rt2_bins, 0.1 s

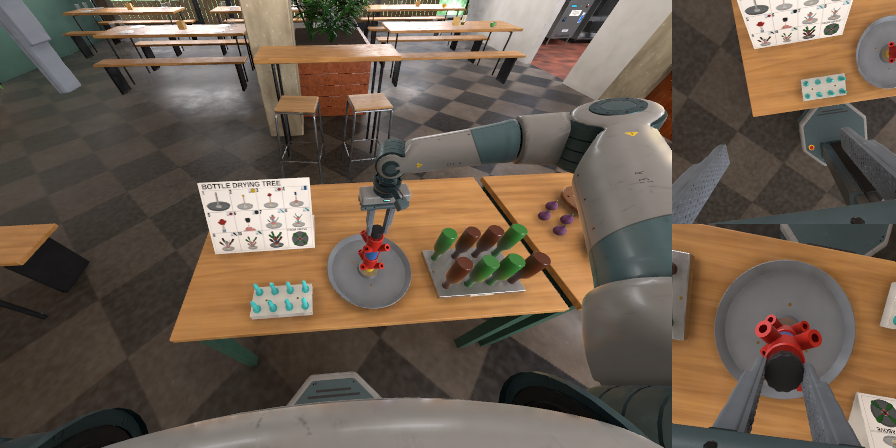R 561 -166 258, -1 -1 -100, -4 100 -1, 40. L 448 358 723, 0 0 -100, 0 -100 0, 128. Base. Camera 133 -6 815, 64 -5 -77, -7 -100 0

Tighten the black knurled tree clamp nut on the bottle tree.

0 128 128 128 128 128 86 199 128 128 128 128 128 128 0 128 128 128
